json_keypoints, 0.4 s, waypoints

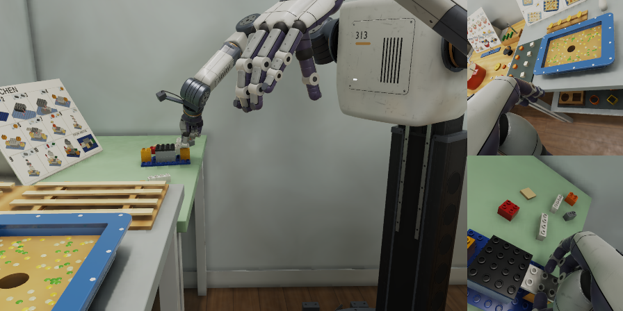R 298 -619 810, 15 -6 -99, -49 -87 -2, 18, tips 16 22 107, 18 64 108, 6 45 63, -10 42 56, -22 42 51. L 592 199 1085, 0 0 -100, -100 0 0, 96, tips 15 12 123, 21 -106 124, 4 -106 125, -13 -107 122, -28 -104 102. Base. Camera 941 592 1150, -55 -79 -26, -82 58 -1
{"right": {"points": [279.6, -611.7, 928.3, 306.8, -602.2, 810.3, 288.4, -634.9, 809.4], "thumb": [16.3, 21.6, 107.1], "index": [17.6, 63.6, 108.2], "middle": [6.4, 44.7, 63.1], "ring": [-10.1, 42.5, 55.9], "little": [-21.7, 41.8, 50.9]}, "left": {"points": [592.4, 199.0, 1205.2, 534.3, 198.9, 1085.2, 650.3, 198.9, 1085.1], "thumb": [15.0, 12.0, 123.1], "index": [21.1, -105.6, 124.2], "middle": [4.0, -106.2, 125.3], "ring": [-12.6, -106.9, 121.5], "little": [-28.1, -104.4, 102.2]}, "base": [0.0, 0.0, 0.000]}

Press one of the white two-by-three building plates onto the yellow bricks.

{"right": {"points": [278.1, -612.1, 926.3, 302.4, -609.9, 808.3, 291.3, -629.3, 807.8], "thumb": [14.3, 24.6, 105.1], "index": [18.6, 57.5, 105.8], "ring": [-10.1, 43.5, 55.9], "little": [-20.9, 41.0, 51.6]}, "left": {"points": [592.4, 199.1, 1205.2, 534.2, 199.0, 1085.2, 650.2, 198.9, 1085.1]}}
